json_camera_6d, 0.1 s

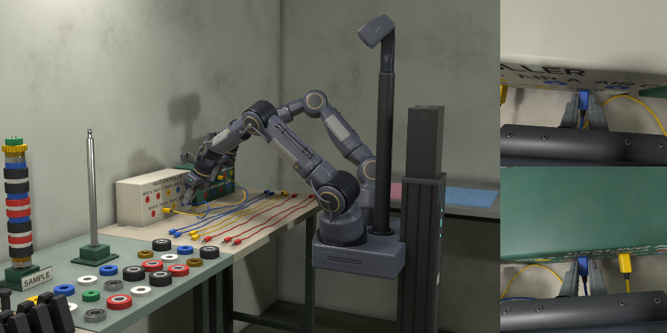R -145 44 2377, -43 83 36, 45 -15 88, 13. L -233 128 2214, -44 83 35, 45 -13 88, 13. Base. Camera 526, 0 -99 -16
{"right": {"position": [-0.145, 0.044, 2.377], "rotation": [-0.782, -0.542, 0.309, 0.450, -0.148, 0.881], "gripper": 0.013}, "left": {"position": [-0.233, 0.128, 2.214], "rotation": [-0.776, -0.544, 0.318, 0.455, -0.134, 0.880], "gripper": 0.013}, "base": [0.000, 0.000, 0.000]}

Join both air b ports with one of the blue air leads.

{"right": {"position": [-0.154, 0.043, 2.382], "rotation": [-0.771, -0.561, 0.302, 0.450, -0.145, 0.881], "gripper": 0.000}, "left": {"position": [-0.242, 0.127, 2.218], "rotation": [-0.768, -0.560, 0.312, 0.457, -0.137, 0.879], "gripper": 0.000}, "base": [0.000, 0.000, 0.000]}
